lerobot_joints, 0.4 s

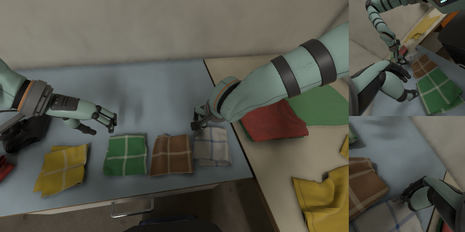R joints 136 58 -127 130 82 -53 110, 454 -122 162, -25 -4 -97, 95 17 -25, 0, tips 13 39 102, 19 47 105, 3 46 104. L joints 73 88 -45 131 135 -60 -13, 410 145 265, 1 -14 -99, -9 99 -14, 30, tips 12 -18 104, 18 -60 105, 3 -60 106. Torso joints 128. Base. Head -5 38. Camera 227 -7 567, 57 -7 -82, -8 -100 3
{"right_j1.pos": 135.9, "right_j2.pos": 58.0, "right_j3.pos": -126.8, "right_j4.pos": 129.9, "right_j5.pos": 82.5, "right_j6.pos": -52.8, "right_j7.pos": 109.6, "right_grip.pos": 0, "right_thumb_x.pos": 12.6, "right_thumb_y.pos": 39.2, "right_thumb_z.pos": 101.8, "right_index_x.pos": 19.4, "right_index_y.pos": 47.4, "right_index_z.pos": 105.0, "right_middle_x.pos": 3.1, "right_middle_y.pos": 46.0, "right_middle_z.pos": 104.1, "left_j1.pos": 73.2, "left_j2.pos": 88.1, "left_j3.pos": -45.1, "left_j4.pos": 131.3, "left_j5.pos": 134.8, "left_j6.pos": -59.7, "left_j7.pos": -12.7, "left_grip.pos": 37, "left_thumb_x.pos": 12.4, "left_thumb_y.pos": -18.0, "left_thumb_z.pos": 104.4, "left_index_x.pos": 17.9, "left_index_y.pos": -60.3, "left_index_z.pos": 105.2, "left_middle_x.pos": 3.1, "left_middle_y.pos": -60.5, "left_middle_z.pos": 105.5, "t1.pos": 127.8, "forward.pos": 0.0, "left.pos": 0.0, "turn_left.pos": 0.0, "pan.pos": -5.0, "tilt.pos": 38.1}

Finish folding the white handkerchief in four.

{"right_j1.pos": 134.5, "right_j2.pos": 55.4, "right_j3.pos": -126.4, "right_j4.pos": 122.2, "right_j5.pos": 97.2, "right_j6.pos": -52.0, "right_j7.pos": 98.6, "right_grip.pos": 0, "right_thumb_x.pos": 17.3, "right_thumb_y.pos": 63.1, "right_thumb_z.pos": 87.7, "right_index_x.pos": 16.0, "right_index_y.pos": 27.3, "right_index_z.pos": 94.8, "right_middle_x.pos": 3.5, "right_middle_y.pos": 37.4, "right_middle_z.pos": 99.6, "left_j1.pos": 73.2, "left_j2.pos": 88.2, "left_j3.pos": -45.1, "left_j4.pos": 131.3, "left_j5.pos": 134.9, "left_j6.pos": -59.7, "left_j7.pos": -12.6, "left_grip.pos": 37, "left_thumb_x.pos": 12.5, "left_thumb_y.pos": -17.8, "left_thumb_z.pos": 104.5, "left_index_x.pos": 17.9, "left_index_y.pos": -59.8, "left_index_z.pos": 105.2, "left_middle_x.pos": 3.1, "left_middle_y.pos": -59.9, "left_middle_z.pos": 105.5, "t1.pos": 127.5, "forward.pos": -0.1, "left.pos": -0.1, "turn_left.pos": 0.0, "pan.pos": -5.0, "tilt.pos": 38.1}
